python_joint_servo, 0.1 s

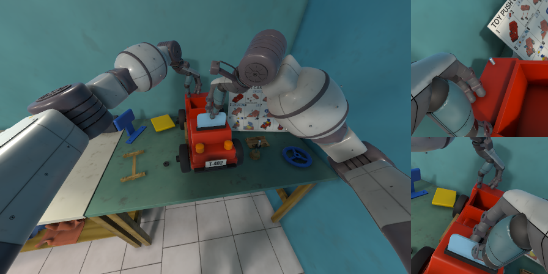R joints 84 41 -37 128 53 -99 63, 652 -104 1141, 5 25 -97, 100 2 6, 0, tips 21 49 152, 33 67 154, 8 67 154. L joints 113 9 -74 44 84 -63 -12, 998 -55 1074, 0 0 -100, -71 70 0, 47, tips 21 -24 154, 34 -91 154, 8 -92 154. Torso joints 449. Base. Head -9 41. Camera 214 -12 1413, 74 -11 -66, -15 -99 0
right.servo_j([1.461, 0.723, -0.646, 2.240, 0.925, -1.724, 1.105])
right.gripper.move(0.000)
right.move_thumb(0.021, 0.049, 0.152)
right.move_index(0.033, 0.067, 0.154)
right.move_middle(0.008, 0.067, 0.154)
left.servo_j([1.975, 0.161, -1.285, 0.773, 1.463, -1.094, -0.210])
left.gripper.move(0.047)
left.move_thumb(0.021, -0.024, 0.154)
left.move_index(0.034, -0.091, 0.154)
left.move_middle(0.008, -0.092, 0.154)
torso.move(0.449)
base.move(0.000, 0.000, 0.000)
head.move(-0.149, 0.722)

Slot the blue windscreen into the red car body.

right.servo_j([1.460, 0.721, -0.648, 2.240, 0.922, -1.724, 1.106])
right.move_thumb(0.024, 0.073, 0.142)
right.move_index(0.031, 0.055, 0.149)
right.move_middle(0.007, 0.054, 0.147)
left.servo_j([1.975, 0.161, -1.285, 0.775, 1.462, -1.093, -0.209])
left.gripper.move(0.048)
left.move_thumb(0.021, -0.023, 0.154)
head.move(-0.152, 0.720)
